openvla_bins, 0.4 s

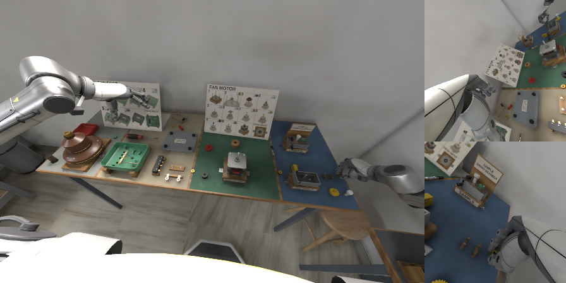R 649 164 716, 1 61 79, 13 -78 61, 6, tips 16 37 134, 25 56 135, 6 62 136, -11 46 60. L -318 -116 558, -5 43 90, -77 56 -30, 104, tips 9 10 133, 25 -112 135, 7 -113 135, -11 -113 131. Base. Head 7 49. Camera 683, 0 -66 -75

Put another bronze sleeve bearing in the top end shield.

107 90 88 133 126 118 0 128 128 128 128 128 128 128 128 128 128 128 128 128 128 128 128 128 128 255 128 128 128 128 128 128 128 128 128 128 128 128 128 128 128 128 128
